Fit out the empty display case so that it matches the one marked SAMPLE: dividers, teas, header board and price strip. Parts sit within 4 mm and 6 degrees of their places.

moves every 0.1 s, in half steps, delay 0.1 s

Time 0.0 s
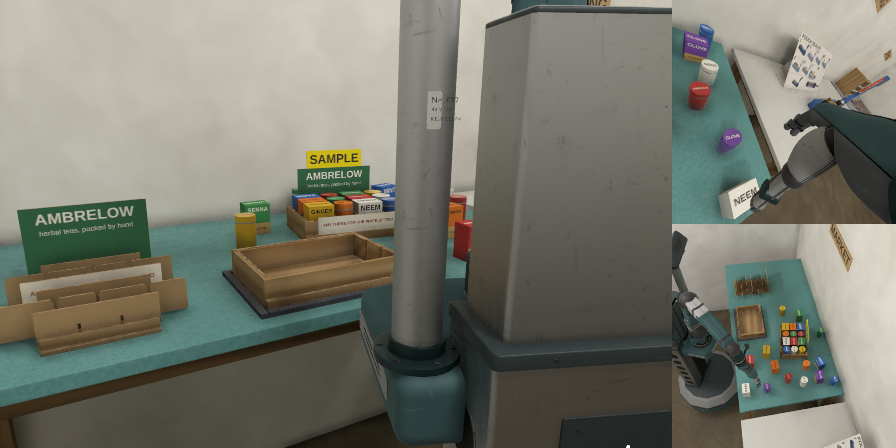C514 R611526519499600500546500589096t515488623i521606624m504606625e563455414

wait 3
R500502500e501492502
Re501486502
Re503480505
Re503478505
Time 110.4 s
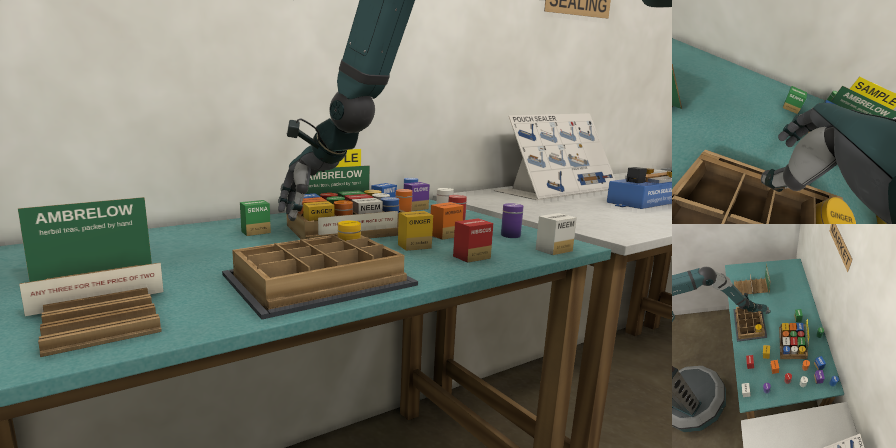C514 R475553484467594489468500595051t515514625i521579625m504580625e535429432

B500500499
B500500492
B500500477
R502500502 B500500460
B500500446
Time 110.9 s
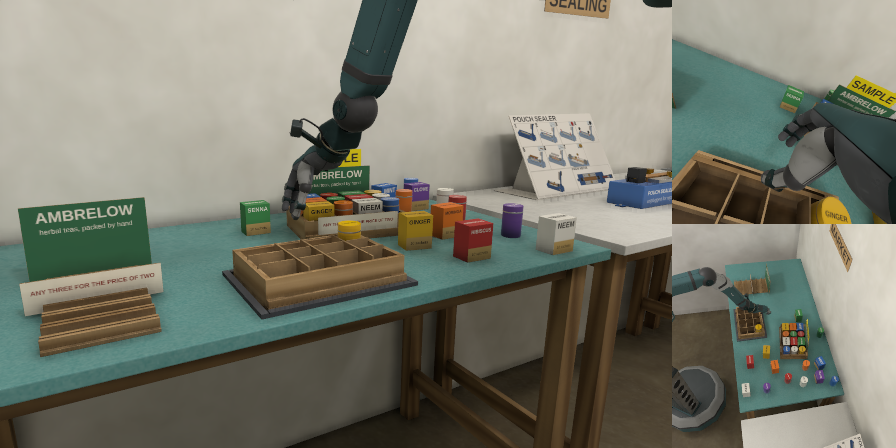C514 R478553487467594489470500595051t515514625i521579625m504580625e537429434

R502500502 B500500436
B500500430
B500500428
B501500431
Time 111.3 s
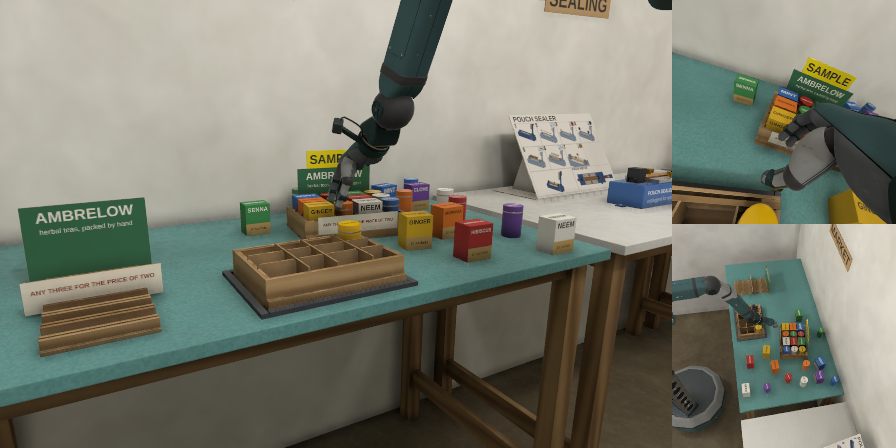C514 R502553509465594496487500599051t515514625i521579625m504580625e550429446

B501500438
B501500448
B501500462
R500500500 B501500478
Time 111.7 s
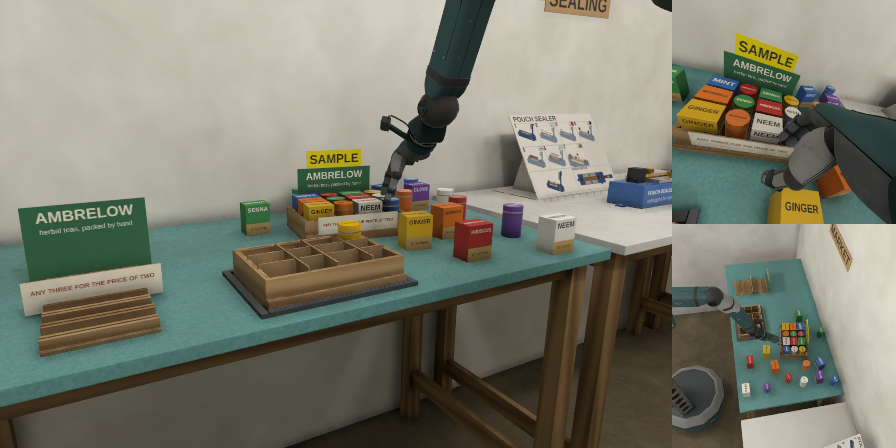C514 R529553527465594502506500600051t515514625i521579625m504580625e565429455

R497500499 B503500491
B508500495
B517500489
B526500479
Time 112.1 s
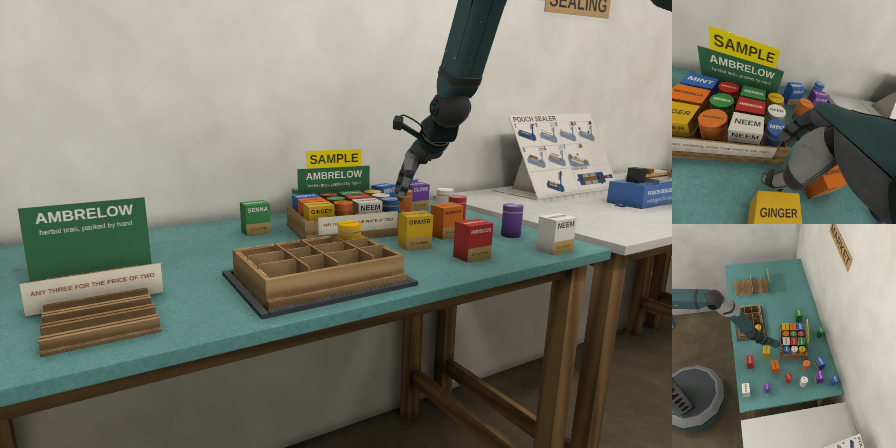C514 R534553530465594503509500600051t515514625i521579625m504580625e567429458

B535499468
R499502503 B543498460
R501500502 B551497455
B557497452
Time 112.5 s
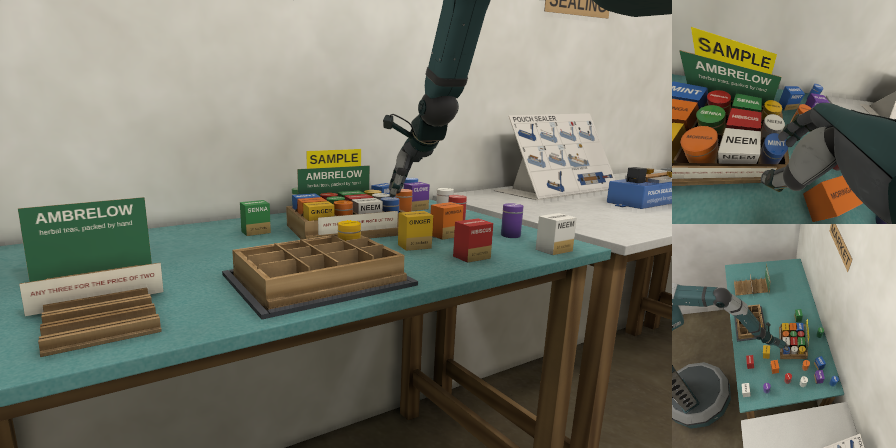C514 R532553541465594505515500599051t515514625i521579625m504580625e561429467

B563496450
R499502503 B567495447
B570495446
B571495448
